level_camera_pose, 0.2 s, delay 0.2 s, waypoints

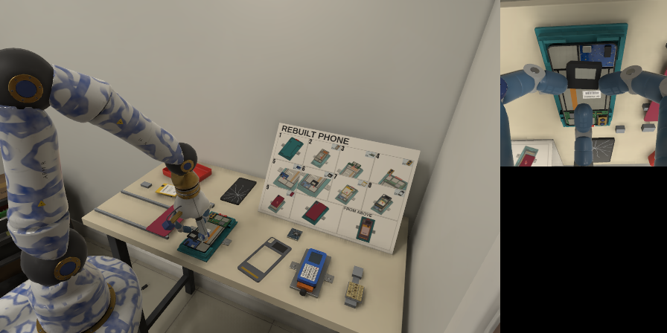R -136 598 659, 7 99 13, -53 -8 85, 29, tips 0 -25 133, 20 12 133, -16 9 130. Base. Camera 1479, 1 51 86, 100 -2 0
R466650415507599513447492585029t500500500i500500500m500500500 B500500500

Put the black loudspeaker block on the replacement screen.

R471657413508599515435494576014t500503498i497495498
